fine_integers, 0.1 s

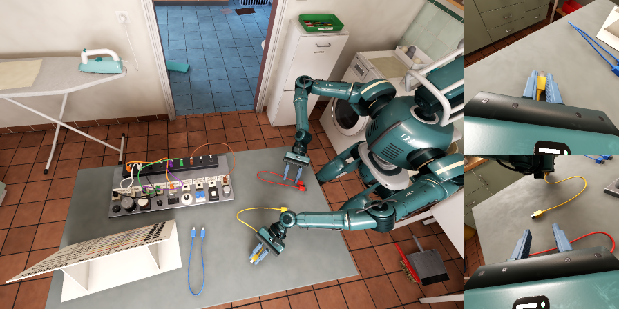R 503 2 79, 49 72 -50, 82 -57 -2, 43. L 761 270 25, 72 40 -57, 49 -87 0, 17. Base. Camera 944 382 968, -20 -53 -82, -96 27 6
50285,224,7928,-21086,-10898,-12036,4284,76105,27000,2498,-25056,-6590,-13221,1698,0,0,0

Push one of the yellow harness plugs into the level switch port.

50288,250,7917,-21088,-10897,-12035,4284,76105,27001,1599,-25060,-6580,-13220,0,-1,-2,-1
